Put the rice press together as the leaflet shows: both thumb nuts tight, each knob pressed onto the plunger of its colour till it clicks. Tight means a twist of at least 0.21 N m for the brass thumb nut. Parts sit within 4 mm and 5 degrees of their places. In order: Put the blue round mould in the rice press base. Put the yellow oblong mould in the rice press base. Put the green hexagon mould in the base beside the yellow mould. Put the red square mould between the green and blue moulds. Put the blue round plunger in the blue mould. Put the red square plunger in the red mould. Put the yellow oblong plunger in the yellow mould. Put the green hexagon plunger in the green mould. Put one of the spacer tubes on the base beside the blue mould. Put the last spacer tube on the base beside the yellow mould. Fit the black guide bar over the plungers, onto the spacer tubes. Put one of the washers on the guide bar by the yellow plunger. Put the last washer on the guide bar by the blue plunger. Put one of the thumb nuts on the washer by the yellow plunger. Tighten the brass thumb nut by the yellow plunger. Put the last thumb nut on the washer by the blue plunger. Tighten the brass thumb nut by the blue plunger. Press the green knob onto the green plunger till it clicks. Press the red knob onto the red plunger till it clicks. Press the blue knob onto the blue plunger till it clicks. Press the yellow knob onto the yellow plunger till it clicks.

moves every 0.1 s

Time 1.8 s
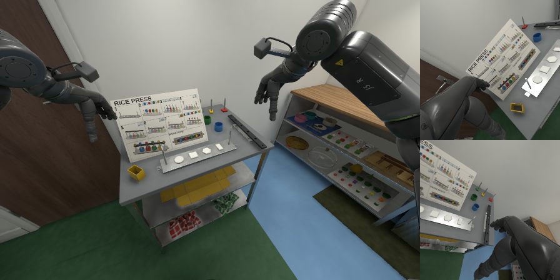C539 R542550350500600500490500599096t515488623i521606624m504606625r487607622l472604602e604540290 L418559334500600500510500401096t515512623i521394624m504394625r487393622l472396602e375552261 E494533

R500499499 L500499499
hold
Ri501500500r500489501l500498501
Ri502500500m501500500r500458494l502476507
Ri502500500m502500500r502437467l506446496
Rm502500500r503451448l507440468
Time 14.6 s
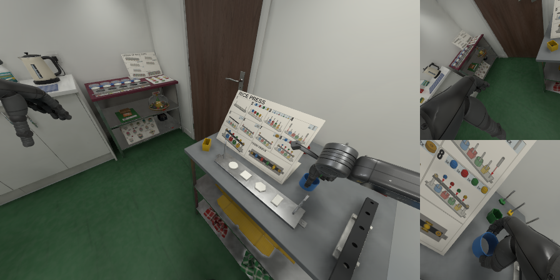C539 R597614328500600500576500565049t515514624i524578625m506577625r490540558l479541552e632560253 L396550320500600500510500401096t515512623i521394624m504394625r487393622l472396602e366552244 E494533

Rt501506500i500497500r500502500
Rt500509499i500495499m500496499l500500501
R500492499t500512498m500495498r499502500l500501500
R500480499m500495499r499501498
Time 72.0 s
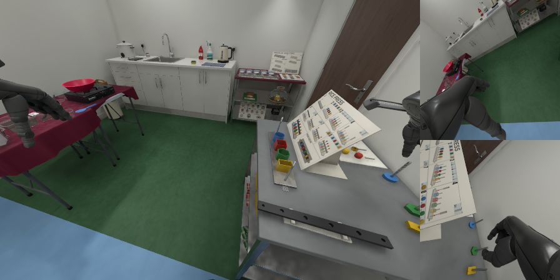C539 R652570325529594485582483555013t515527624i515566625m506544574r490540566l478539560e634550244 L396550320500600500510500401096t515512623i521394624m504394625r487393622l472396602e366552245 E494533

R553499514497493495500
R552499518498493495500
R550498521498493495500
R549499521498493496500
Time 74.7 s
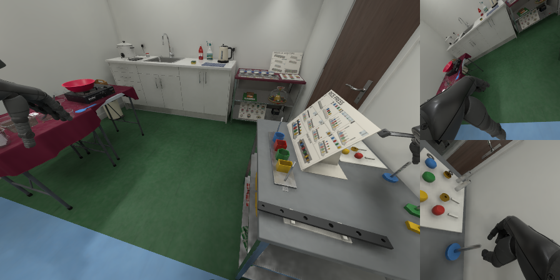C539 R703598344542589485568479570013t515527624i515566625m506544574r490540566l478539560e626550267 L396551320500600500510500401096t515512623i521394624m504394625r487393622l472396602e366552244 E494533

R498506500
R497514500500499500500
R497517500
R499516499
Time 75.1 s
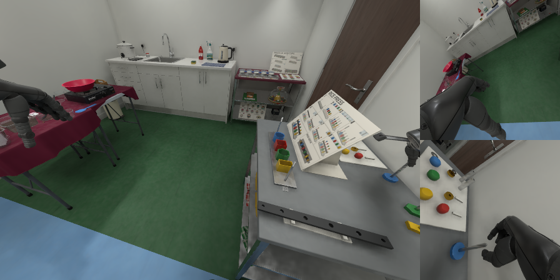C539 R702603344542589485568479570013t515527624i515566625m506544574r490540566l478539560e626552267 L396551320500600500510500401096t515512623i521394624m504394625r487393622l472396602e366552244 E494533

R499513499
R499510499
R499505499
hold
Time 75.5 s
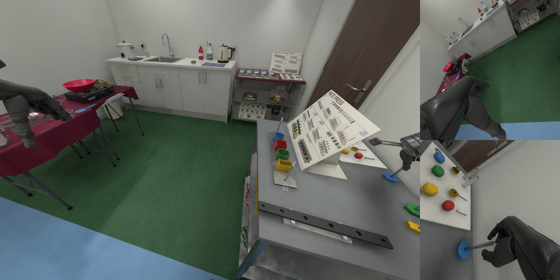C539 R702608344542589486568479570013t515527624i515566625m506544574r490540566l478539560e625553268 L396551320500600500510500401096t515512623i521394624m504394625r487393622l472396602e366552244 E494533

hold
Rt500503500i500498500
Rt500506500i500496500
Ri500496500
Rt500505500i500496500
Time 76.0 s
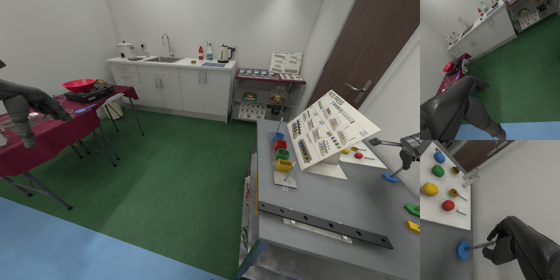C539 R702608344542589486568479570006t515532624i515563625m506544574r490540566l478539560e625553268 L396551320500600500510500401096t515512623i521394624m504394625r487393622l472396602e366552244 E494533

Rt500504500i500496500
Rt500504500i500496500
Rt500504500i501495500
Rt500505500i501495500
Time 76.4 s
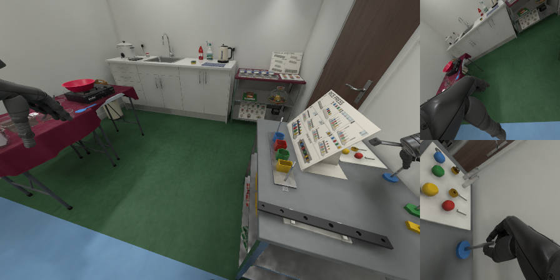C539 R702608344542589486568479570000t515536625i516559626m506544574r490540566l478539560e625553268 L396551320500600500510500401096t515512623i521394624m504394625r487393622l472396602e366552244 E494533

Rt500501499i500499499
Rt501505498i501495498m500500499r500500499l501500499
R500497499t501507497i501493497m500500497r500500497l501500497
R500491499i501494498
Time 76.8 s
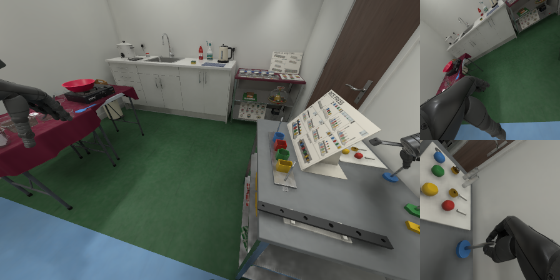C539 R702608344542589485568479570000t515537624i516557625m506544572r490540564l479539558e625553268 L396551320500600500510500401096t515512623i521394624m504394625r487393622l472396602e366552244 E494533

R499485499m500500497r500500497l500500497
R498480499m500500497r500500497
R498480499m500500497l500500498
R499486499m500500497r500500497l501501498
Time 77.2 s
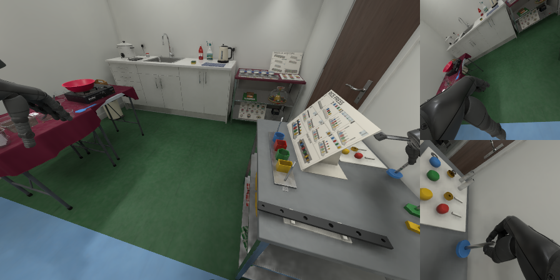C539 R702601344542589486568479570000t515537624i516557625m506544569r490540561l479540555e626551266 L396551320500600500510500401096t515512623i521394624m504394625r487393622l472396602e366552244 E494533

hold
Rm500500497r500501498l500501498
hold
hold
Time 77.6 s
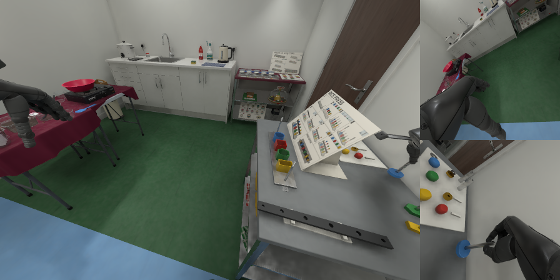C539 R702600344542589486568479570000t515537624i516557625m506544566r490541559l478541553e626551266 L396551320500600500510500401096t515512623i521394624m504394625r487393622l472396602e366552244 E494533

R497488495m500501498r500501499
R495477491
R493468487
R492464484
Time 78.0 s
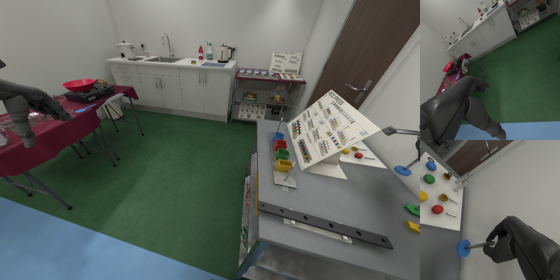C539 R700591340543589486568479570000t515537624i516557625m506545564r490542558l478541553e629549260 L396551320500600500510500401096t515512623i521394624m504394625r487393622l472396602e366552244 E494533

R492462483
R493463484
R492463484
R492462484
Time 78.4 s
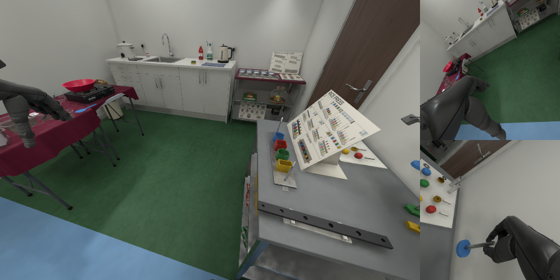C539 R697576334543589486568479570000t515537624i516557625m506545564r490542558l478541553e632548251 L396551320500600500510500401096t515512623i521394624m504394625r487393622l472396602e366552244 E494533

R492462484
R492462484
R492462484
R492462484
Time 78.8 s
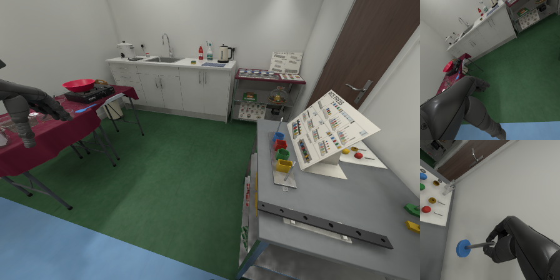C539 R695561327543589486568479570000t515537624i516557625m506545564r490542558l478541553e633548247 L396551320500600500510500401096t515512623i521394624m504394625r487393622l472396602e366552244 E494533

R492462484
R490463485
R484466485
R476471487
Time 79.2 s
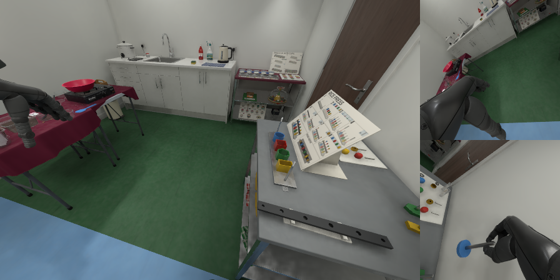C539 R689547321543589486568479570000t515537624i516557625m506545564r490542558l478541553e633547246 L396551320500600500510500401096t515512623i521394624m504394625r487393622l472396602e366552244 E494533

R462485491499498500500
R448497496499497501500
R442504499499497501500
R440505500499497500500
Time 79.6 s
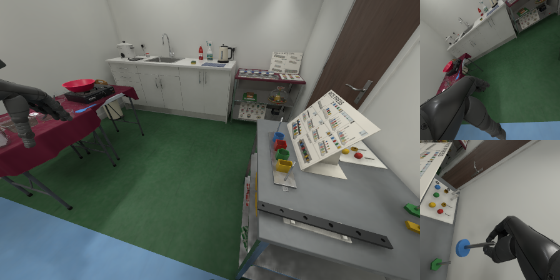C539 R669545319543589487565479573000t515537624i516557625m506545564r490542558l478541553e634550243 L396551320500600500510500401096t515512623i521394624m504394625r487393622l472396602e366552244 E494533

R441506500500497501500
R441506500500496501500
R442507505499496501500
R442507511499496501500e496485512
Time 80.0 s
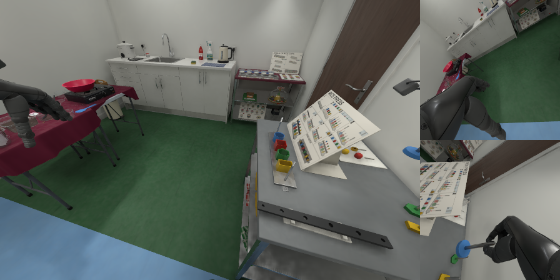C539 R645548321544589490561479577000t515537624i516557625m506545564r490542558l478541553e634550243 L396551320500600500510500401096t515512623i521394624m504394625r487393622l472396602e366552245 E494533

R445508518499496501500e493479518
R448508524499496501500e491475522
R452509531499496501500
R455507536500495501500
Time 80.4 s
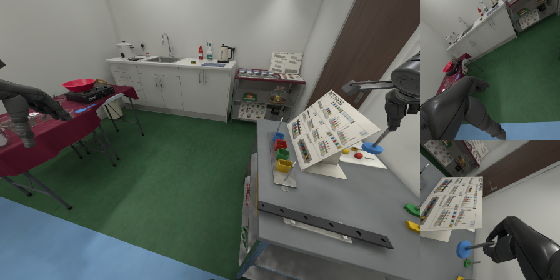C539 R624552331544589491556480580000t515537624i516557625m506545564r490542558l478541553e631540252 L396551320500600500510500401096t515512623i521394624m504394625r487393622l472396602e366552244 E494533

R458508538500495501500
R459508539500495501500
R461508541500495501500
R466507543500495500500
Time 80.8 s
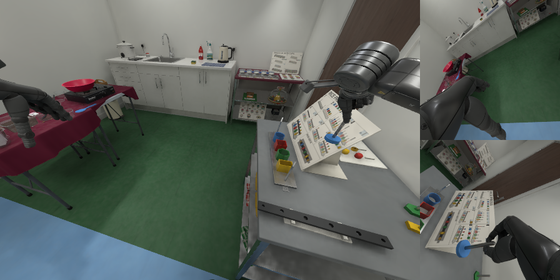C539 R609555346544590493551481584000t515537624i516557625m506545564r490542558l478541553e622532267 L396551320500600500510500401096t515512623i521394624m504394625r487393622l472396602e366552244 E494533

R472506548500495500500
R479506551501495500500
R487506554501496501500e469494532
R494506555501496500500
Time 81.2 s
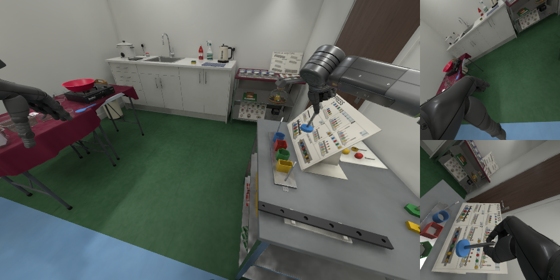C539 R599559371544590495546482587000t515537624i516557625m506545564r490542558l478541553e609528281 L396551320500600500510500401096t515512623i521394624m504394625r487393622l472396602e366552244 E494533

R498505555501496500500
R499506555501496500500
R499510551501496500500
R499515548501496500500
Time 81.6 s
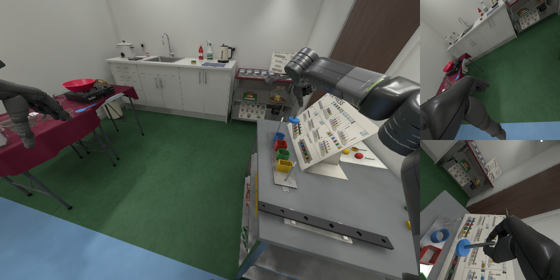C539 R598563393544590497541483589000t515537624i516557625m506545564r490542558l478541553e592530295 L396551320500600500510500401096t515512623i521394624m504394625r487393622l472396602e366552244 E494533

R501526541501494499500
R501538534501491499500
R502546523501489500500
R503548512500489500500
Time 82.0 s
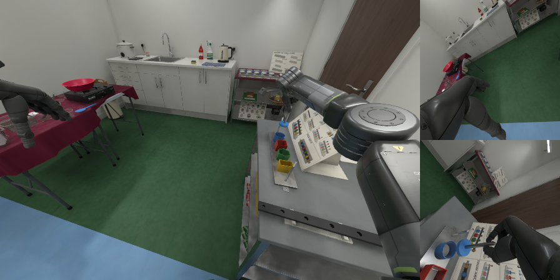C539 R597580406543590502530483594000t515537624i516557625m506545564r490542558l478541553e580541303 L396551320500600500510500401096t515512623i521394624m504394625r487393622l472396602e366552243 E494533

R504542504500492500500
R503532500501495500500
R501517499501498500500
hold
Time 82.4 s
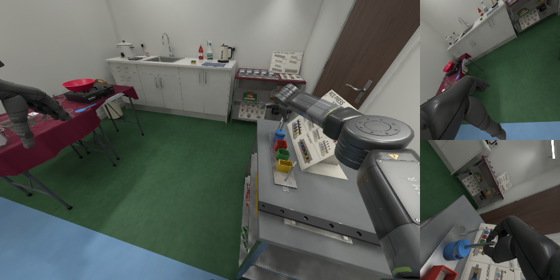C539 R598591407543590505524483596000t515537624i516557625m506545564r490542558l478541553e584547303 L396551320500600500510500401096t515512623i521394624m504394625r487393622l472396602e366552244 E494533

hold
R501498498
hold
hold
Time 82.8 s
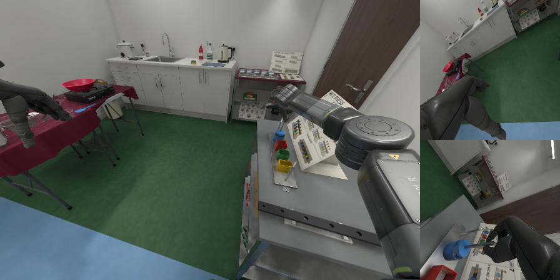C539 R598592407543590505524483596000t515537624i516557625m506545564r490542558l478541553e584547303 L396551320500600500510500401096t515512623i521394624m504394625r487393622l472396602e366552244 E494533

hold
hold
R501499499
hold
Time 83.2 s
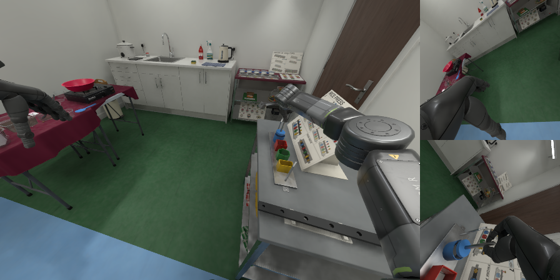C539 R598592407543590505524483595000t515537624i516557625m506545564r490542558l478541553e584547303 L396551320500600500510500401096t515512623i521394624m504394625r487393622l472396602e366552244 E494533

hold
hold
R501502498
R501505498
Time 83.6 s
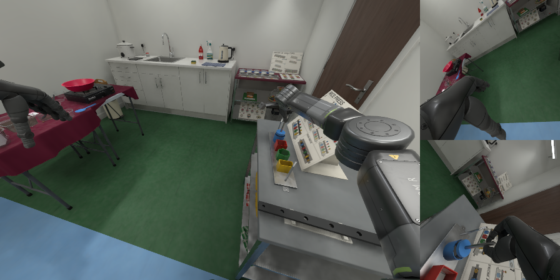C539 R598592407543590505524483596000t515537624i516557625m506545564r490542558l478541553e584547303 L396551320500600500510500401096t515512623i521394624m504394625r487393622l472396602e366552244 E494533

R501508498499500500500
R500509499
R500511499
R501513499
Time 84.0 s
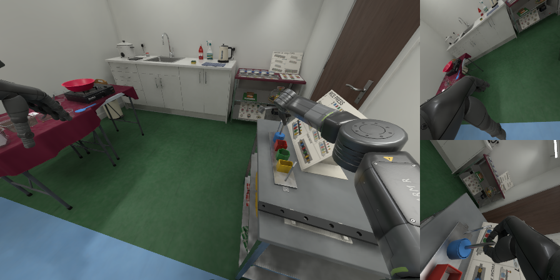C539 R598597407543590504524484596000t515537624i516557625m506545564r490542558l478541553e584550303 L396551320500600500510500401096t515512623i521394624m504394625r487393622l472396602e366552244 E494533

R501514498
R500513498
R500510499
R500507499
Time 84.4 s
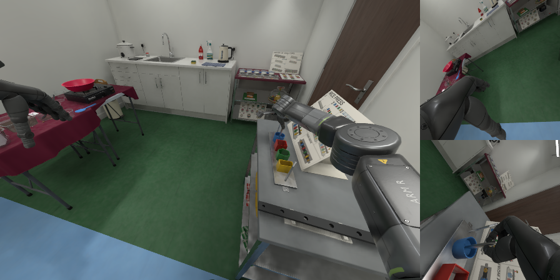C539 R598603407543590504524484596000t515537624i516557625m506545564r490542558l478541553e584552304 L396551320500600500510500401096t515512623i521394624m504394625r487393622l472396602e366552244 E494533

R501503499
hold
hold
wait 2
R500500499
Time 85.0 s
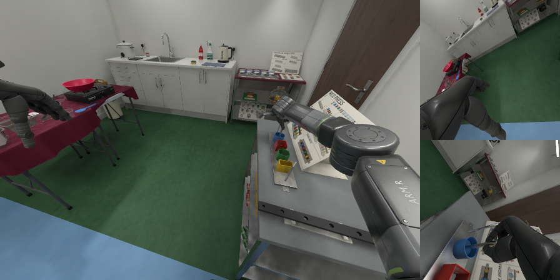C539 R598603407543590504524484596000t515537624i516558625m506545564r490542558l478541553e583553304 L396551320500600500510500401096t515512623i521394624m504394625r487393622l472396602e366552244 E494533

hold
R501501498
hold
R501500499
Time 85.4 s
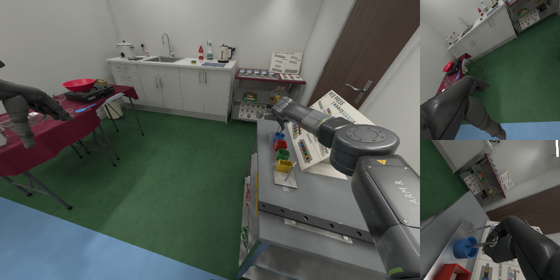C539 R598603407543590505524484596000t515537624i516558625m506545564r490542558l478541553e584553304 L396551320500600500510500401096t515512623i521394624m504394625r487393622l472396602e366552244 E494533

R501500499t502506499r500501499
hold
Rt501503499i500497499
Rt500500499i500499500r500499501
Rt500499500i500501500
Rt500498500i500502500
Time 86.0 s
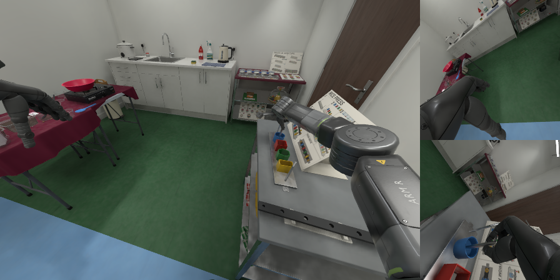C539 R598604407543590504524484596001t515536624i516559625m506545564r490542558l478541552e583553304 L396551320500600500510500401096t515512623i521394624m504394625r487393622l472396602e366552244 E494533

Rt500498500i500502500
Rt500497500i500503500
Rt500495500i499504500m500500502r500500502l500500502
Rt500495500i499504500m500497505r500499504
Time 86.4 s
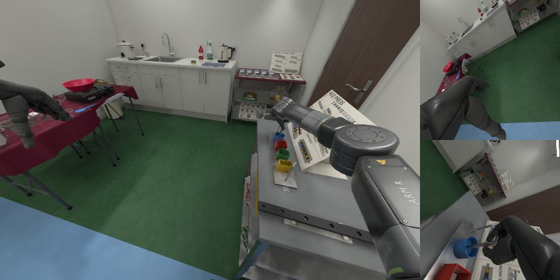C539 R598604407543590504524484596006t515532624i516562625m506545565r490541559l478541553e583553304 L396551320500600500510500401096t515512623i521394624m504394625r487393622l472396602e366552244 E494533

Rm500498505r500499504l501497503
Rm500500502r500499504l501498503
Ri500501500m500500502r500501503l501499503
Rm500500502r500500502l500500502
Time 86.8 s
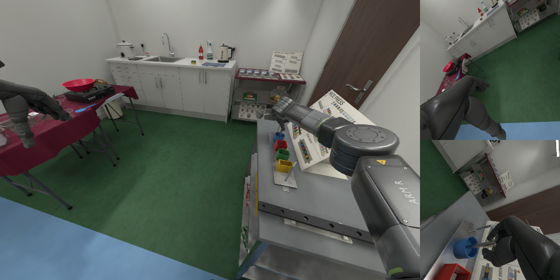C539 R598604407543590504524484596010t515529624i515565625m506543569r490540564l479539557e583553304 L396551320500600500510500401096t515512623i521394624m504394625r487393622l472396602e366552244 E494533

Rr500500502l500500502
Rt500499500m500500502
Rm500500502
R500497499m500500502
R499485499m500500502
R495473497500500501500t500498500i499501500m500501502l500500501
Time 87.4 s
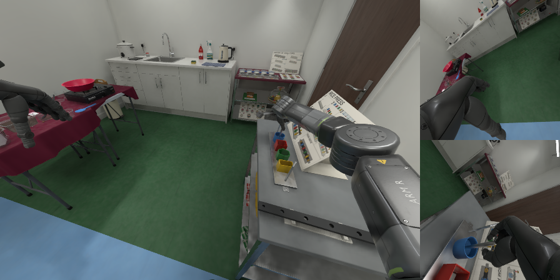C539 R598602407544590504524484596011t515528624i515565625m507543573r491540566l479539559e583552304 L396551320500600500510500401096t515512623i521394624m504394625r487393622l472396602e366552244 E494533

R478474493500498503500
R459483488500496504500i500501500
R448491485499496505500
R446493484499496505500
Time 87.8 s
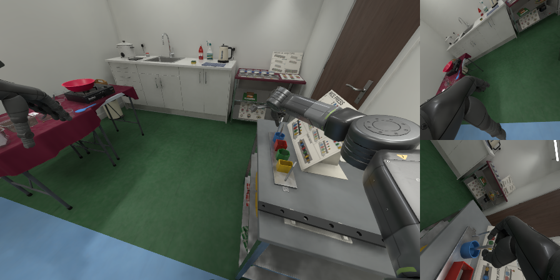C539 R584594403539592506521485597014t515527624i515567625m507544574r491540566l479539560e586546302 L396551320500600500510500401096t515512623i521394624m504394625r487393622l472396602e366552244 E494533

R445494484499496505500
R447494481499495506500
R453493472498494507500
R461491463497493508500
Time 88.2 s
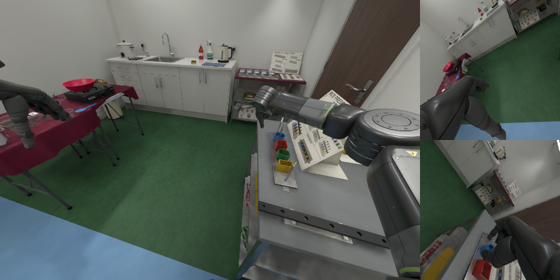C539 R561592395531595507515488598014t515527624i515567625m507544574r491540566l479539560e587542301 L396551320500600500510500401096t515512623i521394624m504394625r487393622l472396602e367552244 E494533

R472490455497492510500
R483491449496491511500
R497491444496491511500
R509491444496492510500
